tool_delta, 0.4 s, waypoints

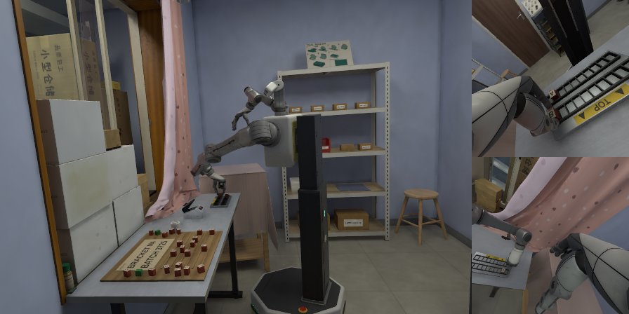R 34 115 2155, 0 100 0, -91 0 42, 104, tips 9 -10 133, 25 112 135, 7 113 135, -11 113 131. L -148 556 2120, -2 100 3, -100 -3 9, 7, tips 16 -34 134, 16 -68 135, 7 -48 68, -11 -47 60. Base. Camera 598, -1 14 99, 100 7 0

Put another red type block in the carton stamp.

R500499500t500500500 L497502502504506500493t500481494i503519493m500500500r500500500 B500500500
